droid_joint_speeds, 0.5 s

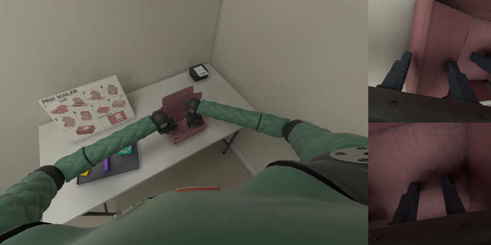R joints 30 40 -62 101 45 -83 36, 622 -190 15, 0 0 -100, 29 -96 0, 32. L joints 33 29 -72 109 34 -75 87, 582 -44 72, 19 -25 -95, 24 -93 29, 52. Torso joints 915. Base. Camera 125 -17 880, 52 -12 -85, -23 -97 0

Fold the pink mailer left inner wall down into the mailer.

[0.00, 0.00, 0.00, 0.00, 0.00, 0.00, 0.00, 0.71, 0.05, -0.16, -0.26, -0.06, -0.57, -0.44, 0.24, 0.53, -0.001, 0.000, 0.000, 0.000]
